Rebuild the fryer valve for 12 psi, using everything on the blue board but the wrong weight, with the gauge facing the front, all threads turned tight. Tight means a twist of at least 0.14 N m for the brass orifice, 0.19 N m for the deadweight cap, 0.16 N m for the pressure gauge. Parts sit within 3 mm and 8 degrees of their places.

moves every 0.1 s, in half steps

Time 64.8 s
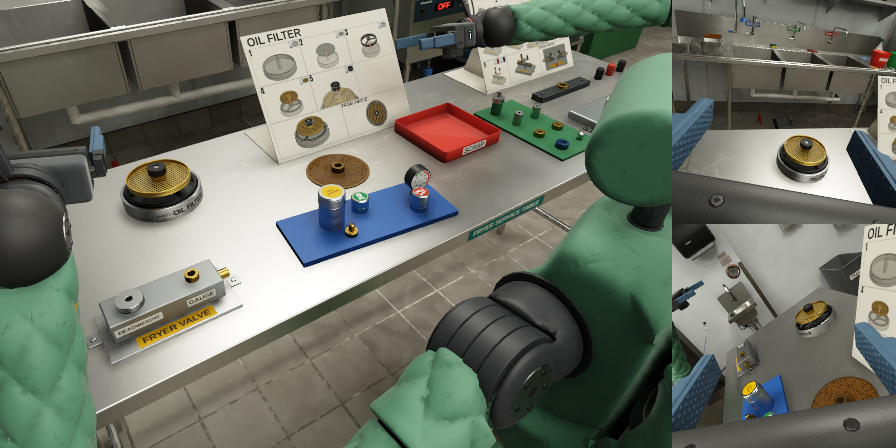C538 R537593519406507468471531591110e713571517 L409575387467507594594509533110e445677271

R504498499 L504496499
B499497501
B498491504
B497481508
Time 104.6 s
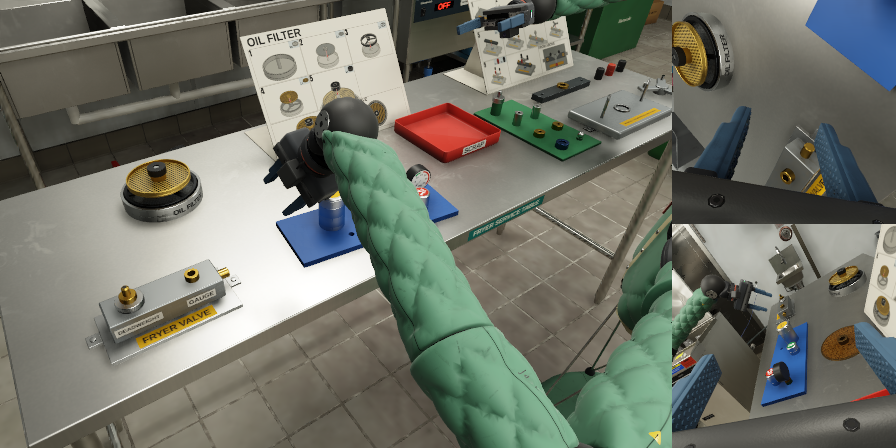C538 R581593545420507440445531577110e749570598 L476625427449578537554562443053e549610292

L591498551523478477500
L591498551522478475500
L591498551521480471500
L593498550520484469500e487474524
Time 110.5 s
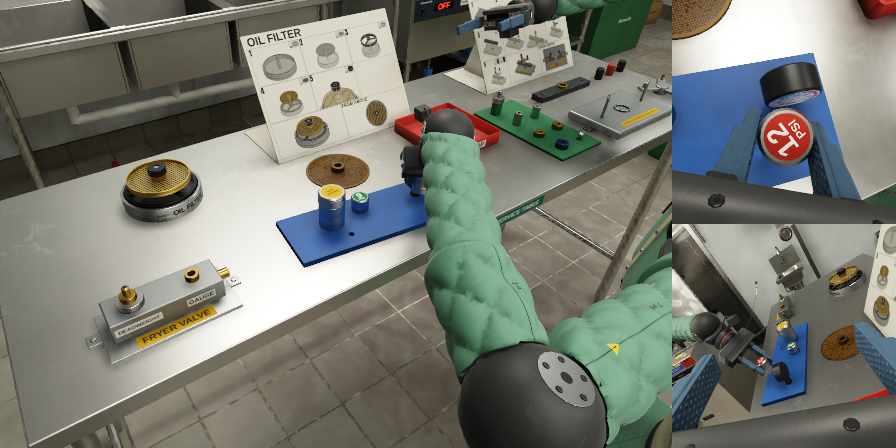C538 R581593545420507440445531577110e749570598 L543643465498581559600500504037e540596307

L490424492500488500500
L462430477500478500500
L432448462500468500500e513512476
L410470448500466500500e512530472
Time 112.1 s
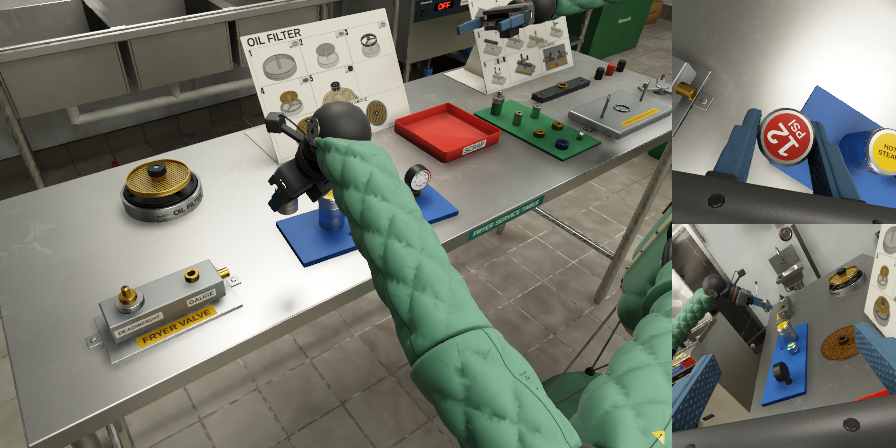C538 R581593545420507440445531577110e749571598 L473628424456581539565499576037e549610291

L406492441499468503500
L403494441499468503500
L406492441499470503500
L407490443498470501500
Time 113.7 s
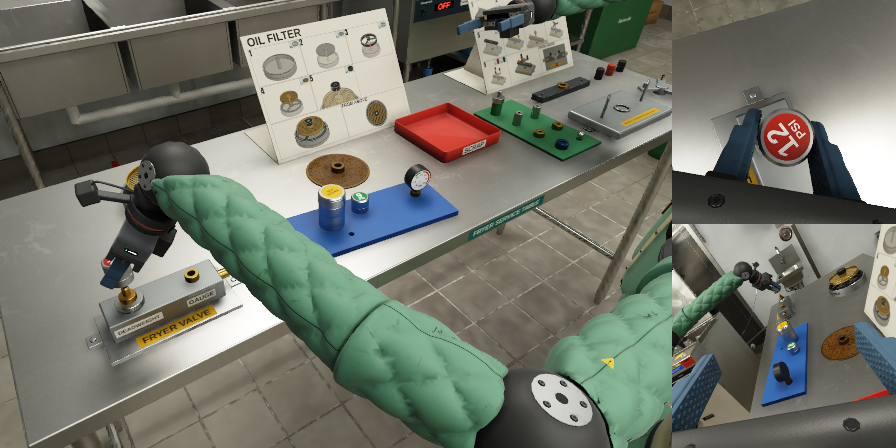C538 R581593545420507440445531577110e750571598 L414634387441581501501500600037e541600304

hold
hold
hold
L506492501
hold
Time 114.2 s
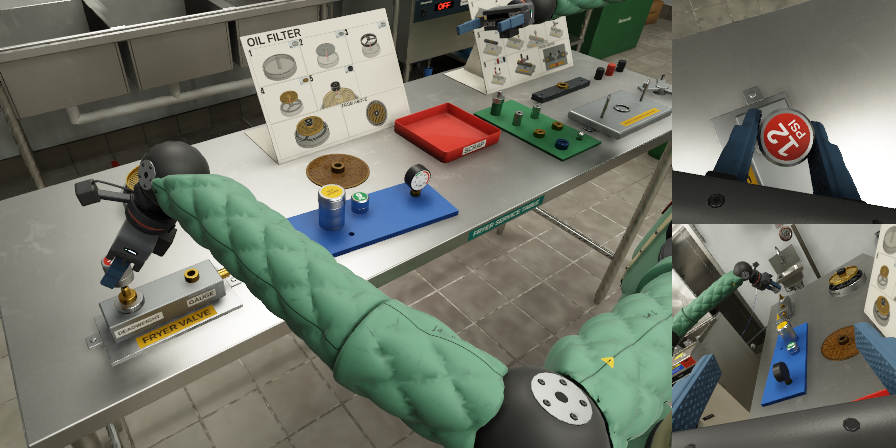C538 R581593545420507440445531577110e750571598 L414633388441581501501500600037e541600304

hold
hold
L503506501
L503516501
L504520499
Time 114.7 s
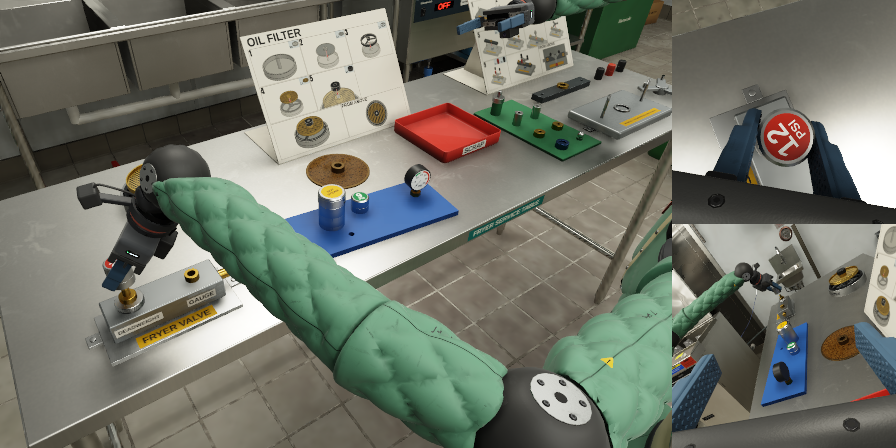C538 R581593545420507440445531577110e750571598 L414636388442581501501500600037e541601304

L504518499
L504514499
L503508501
L504506499
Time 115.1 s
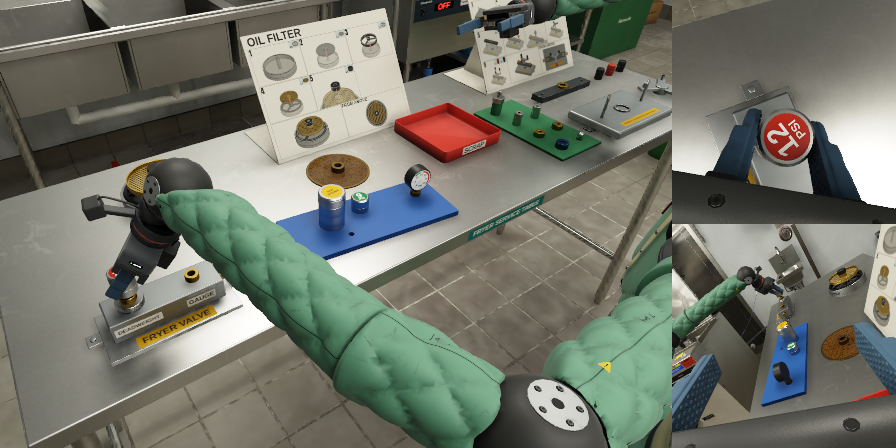C538 R581593545420507440445531577110e750571598 L414640388441581501501500600037e541602303

L506504501
L504502499
hold
hold
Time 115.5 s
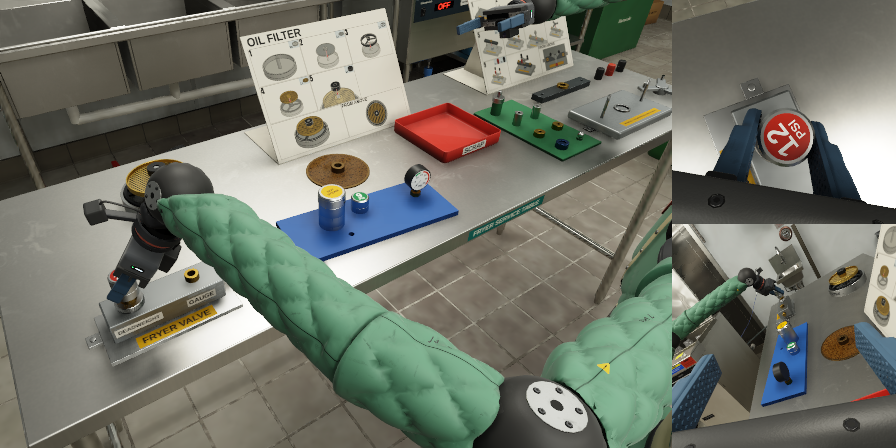C538 R581593545420507440445531577110e750571598 L414642388441581501501500600037e541603303

L503496501500500500516
hold
L504496499
L504496499
L503494501
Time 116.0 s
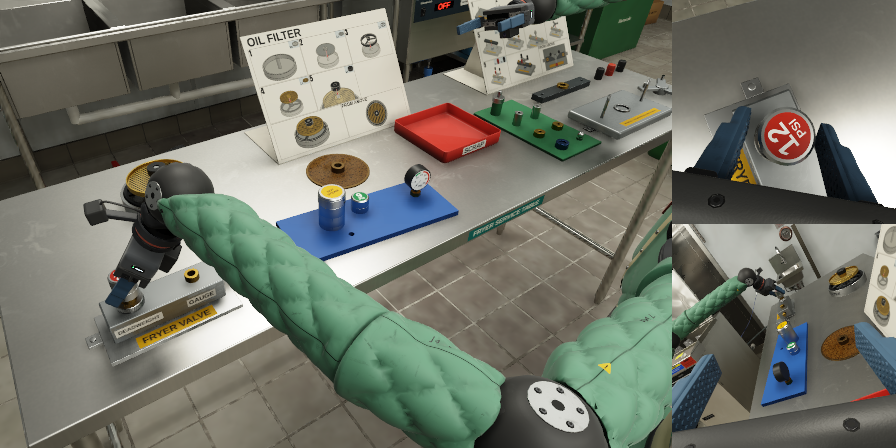C538 R581593545420507440445531577110e750571598 L414642387441581501501500600053e541603303

L503480501
L504460499
L508436502503496501500e495484513
L512422504507490503500
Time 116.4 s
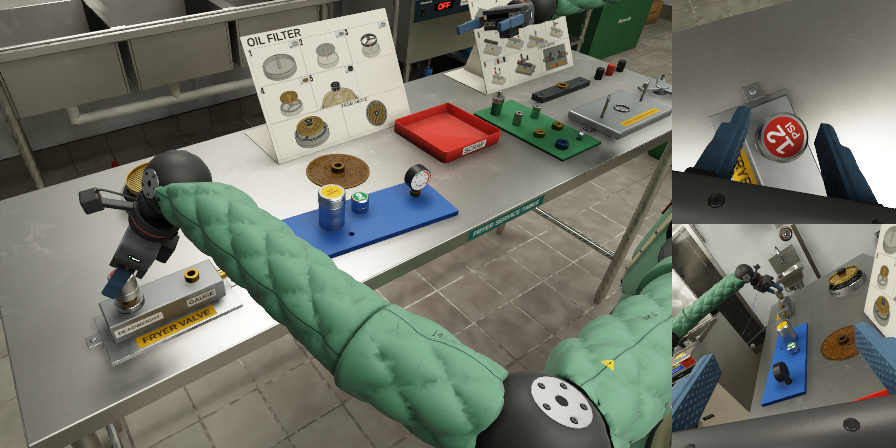C538 R581593545420507440445531577110e750571598 L414634387441581501500499600053e542601303

L531432510513482505500
L552446515520474508500
L572470520523472509500
L587488525525472507516
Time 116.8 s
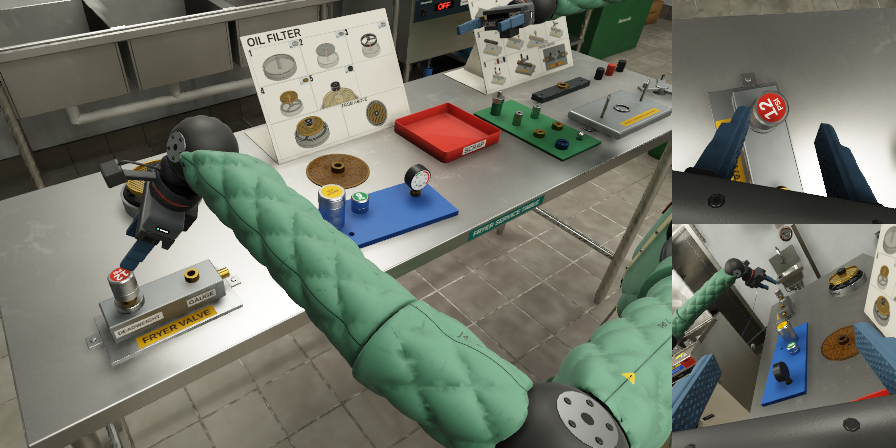C538 R582593545420507440445531577110e750571598 L424624391437578501484485598053e545602299

L594496527527474503500
L598498530529474500500
L598498532529474497500e507526485
L595500536527474493500e505518489
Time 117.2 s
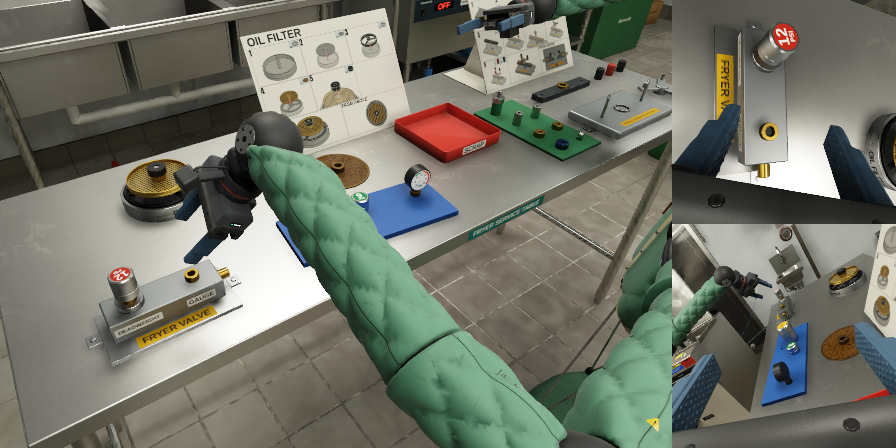C538 R581593545420507440445531577110e749571598 L443624397435576504466466588069e549609293

L589502541528476491500e501508497
L586500547528478488500
L584502551525480480500
L580502556518482473500
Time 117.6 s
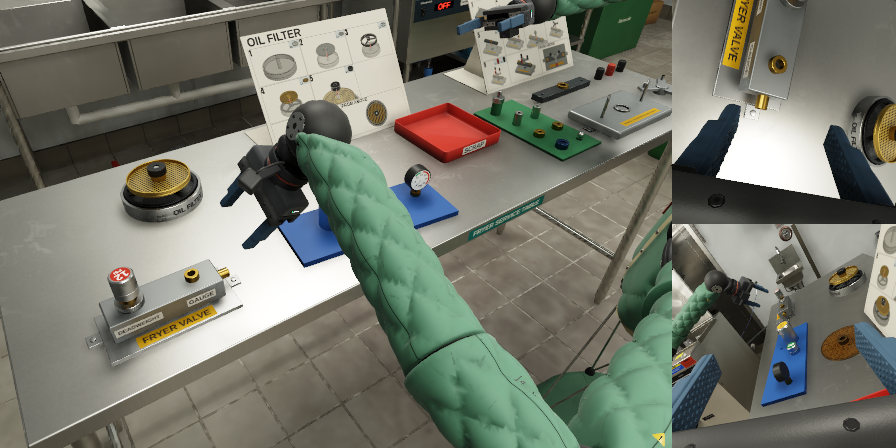C538 R581593545420507440445531577110e749571598 L461624406441580509449454573069e549610292

L579502565512484468500
L578502570507486464500e474436550
L575502577506486462500
L570502580503486462500
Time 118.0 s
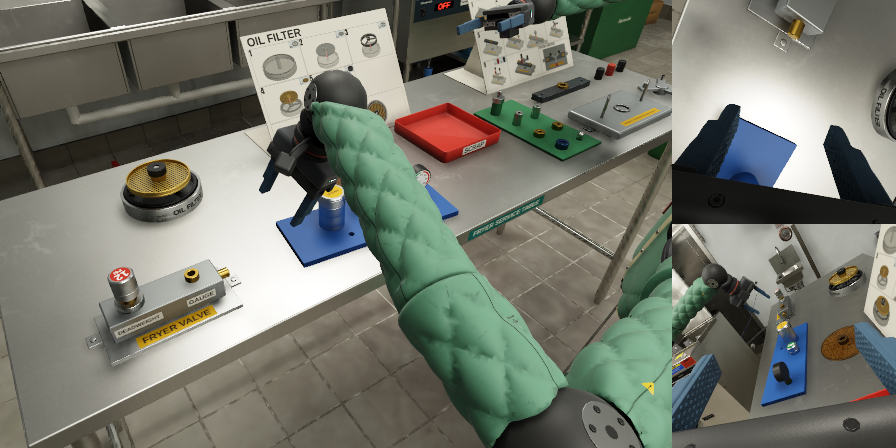C538 R581593545420507440445531577110e749571598 L475625418458590510433462564069e545598300

L566500586498486462500
L566500588497486463500e464426593
L564500589496482466500e464436595
L561504582494480467500e467446593
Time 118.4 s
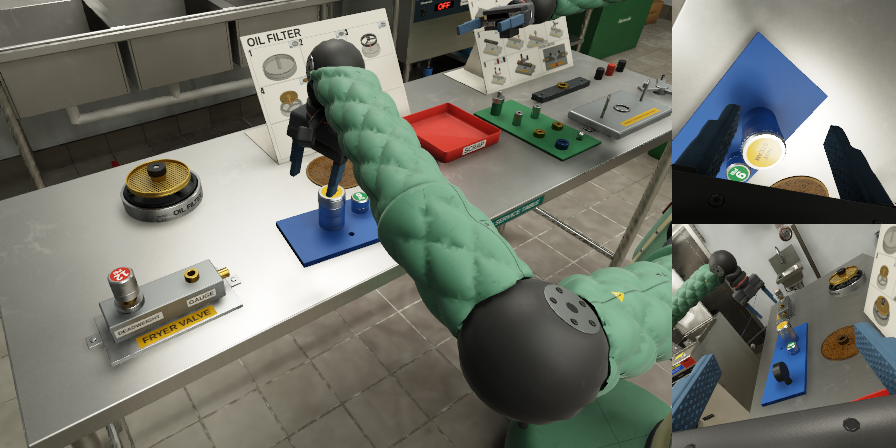C538 R581593545420507440445531577110e749570598 L490626439485599504417485554069e539583317

L549514564493480473500
L536526545495480479500
L519532524498486489500
L508528509499492496500
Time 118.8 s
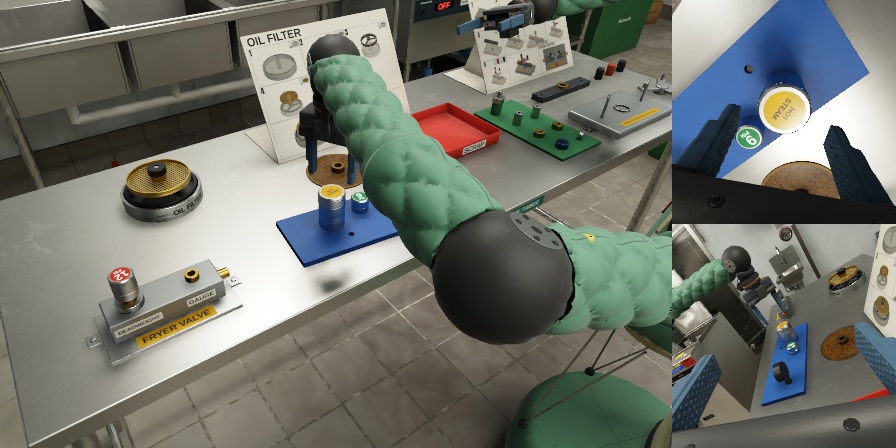C538 R582593545420507440445531577110e749570598 L497632449499600499410500543069e535577328

L504516499
hold
L502498499
hold
hold
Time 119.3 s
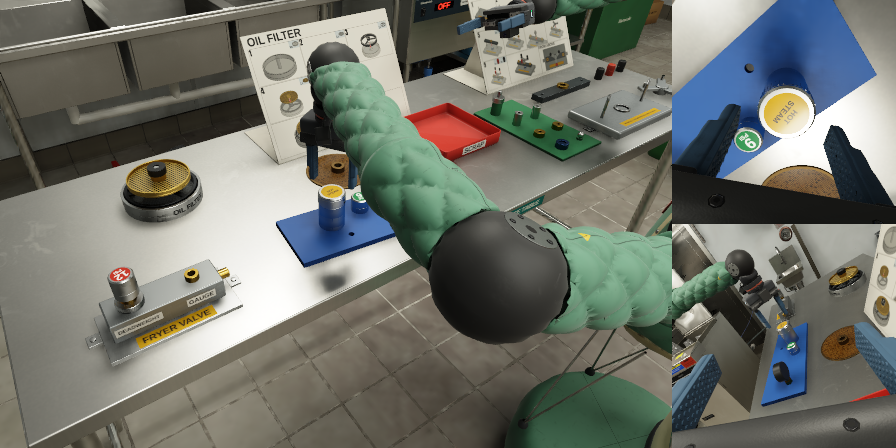C538 R582593545420507440445531577110e750570598 L498634450500600500409500542069e535577329

hold
L501498497
hold
hold
hold
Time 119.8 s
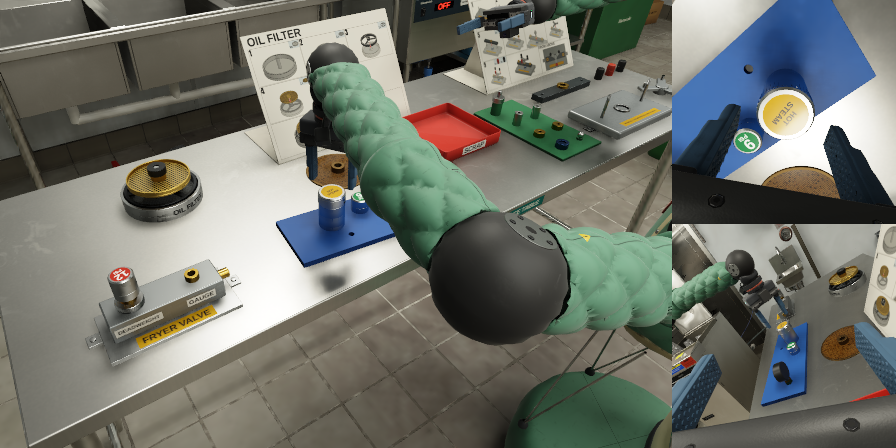C538 R582593545420507440445531577110e749570598 L497634449500600500409500542069e535577328

L500512500
L500526500e488514511
L500542500e485520510
L501546502
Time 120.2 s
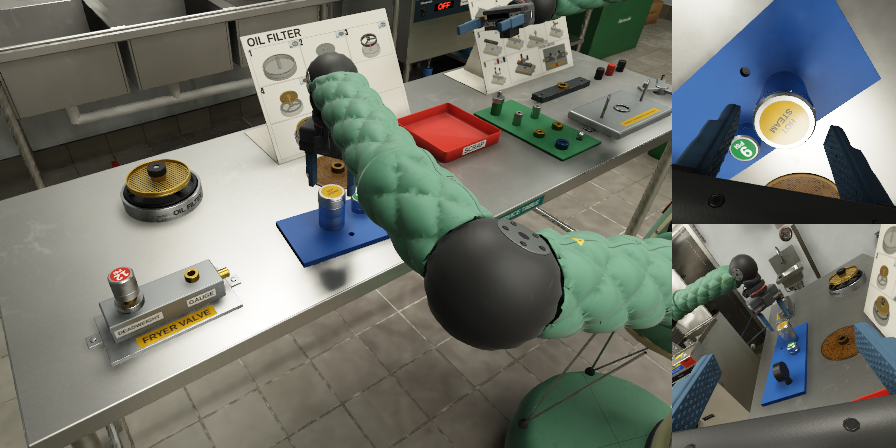C538 R582593545420507440445531577110e749570598 L497640449500600499409500542069e534580328

L502542499
L502530499
L503512501
hold
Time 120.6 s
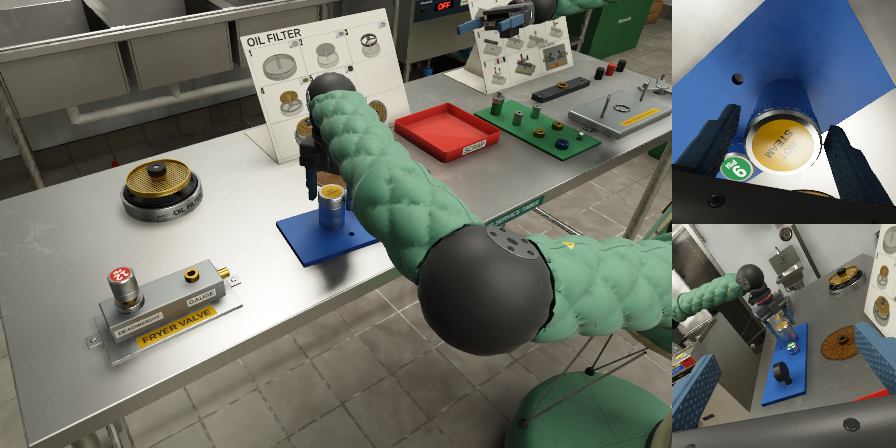C538 R581593545420507440445531577110e749570598 L497647450500600499409500542069e533581329

hold
L502498499502500499460
L502498499502500499460
L502498499500500500460
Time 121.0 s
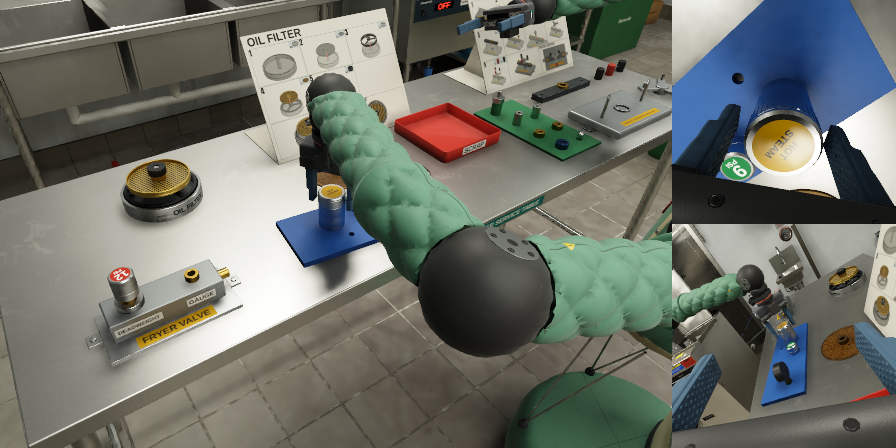C538 R582593545420507440445531577110e749570598 L497647450500600500409500542061e533582328

L502496499500500500460
L502496499500500500490
L502496499500500500490
L502494499501500502490
L502486499
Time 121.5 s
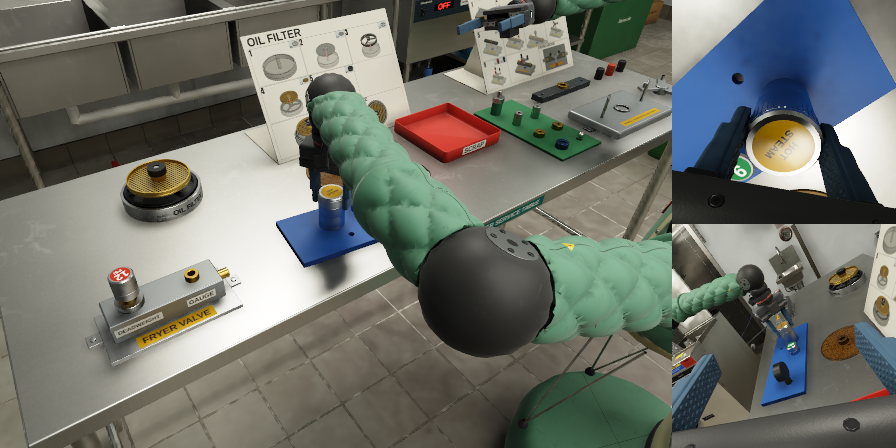C538 R582593545420507440445531577110e749570598 L497647450500600500409500542054e533582328

L502474499
L504460499e499490513
L504452499e499490513
L503452501e499488516
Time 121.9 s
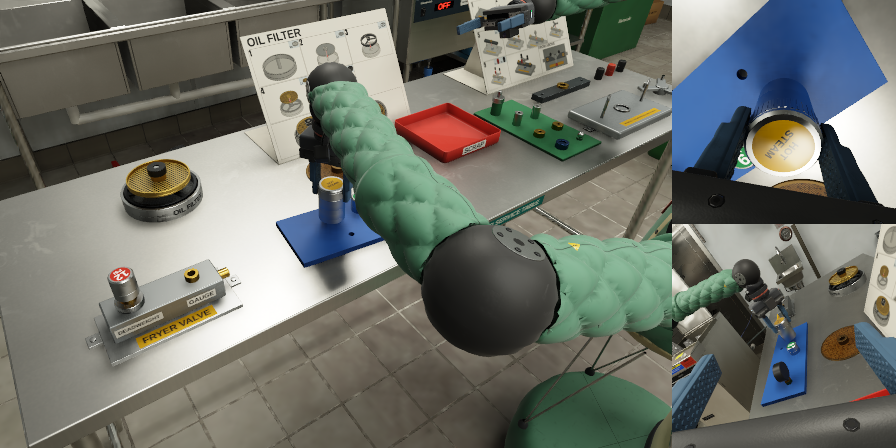C538 R581593545420507440445531577110e750570597 L497641449500600501409500542054e534580328

L502464499
L502482499
hold
hold
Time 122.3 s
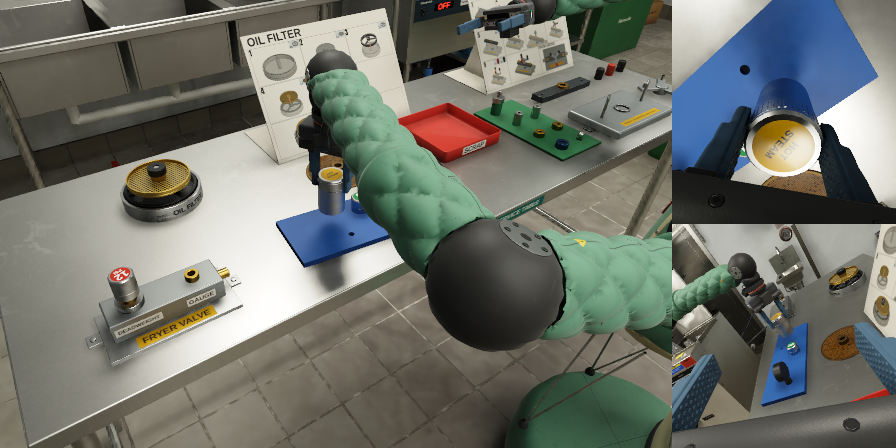C538 R581593545420507440445531577110e750570598 L497637450500600501409500542054e534579328

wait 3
L503494501
hold
L503494501
hold
hold
L504478499498498501500
L502458499498496501500
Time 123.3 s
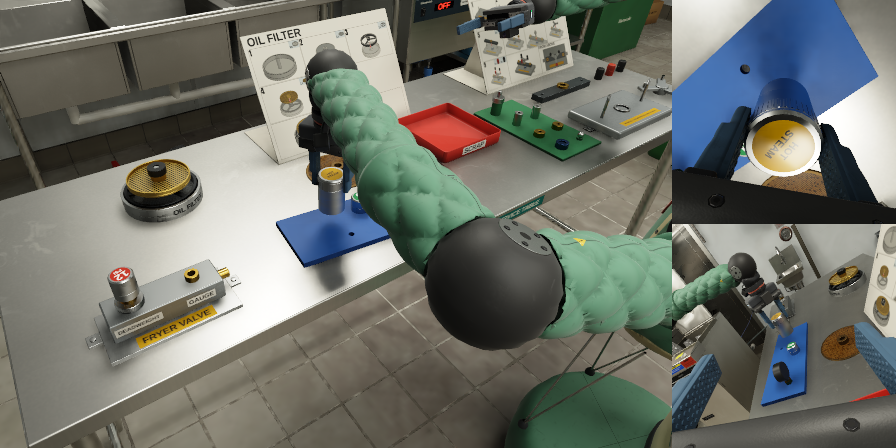C538 R581593545420507440445531577110e750570598 L497636450500600500409500541054e535578328

L495434493500486500500e504480512
L483422483500474500500e506482508
L460426467500466500500
L440440452500464500500
